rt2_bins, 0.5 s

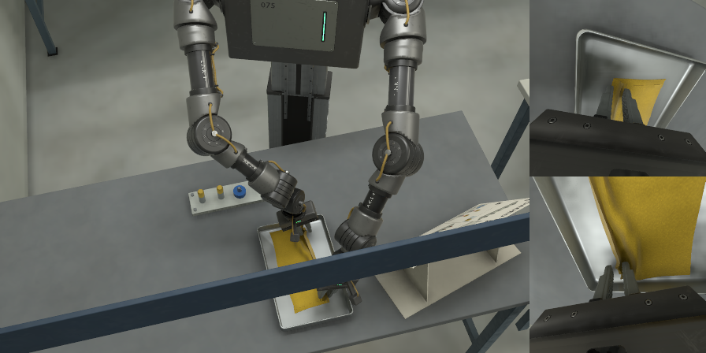R 404 73 23, -8 24 -97, 34 -91 -25, 17. L 601 152 23, 9 -25 -97, 33 -91 26, 17. Base. Camera 1302 117 1690, -54 -10 -84, -14 99 -3

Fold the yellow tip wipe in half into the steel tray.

0 122 145 134 128 128 128 215 121 145 134 128 128 128 215 128 128 128
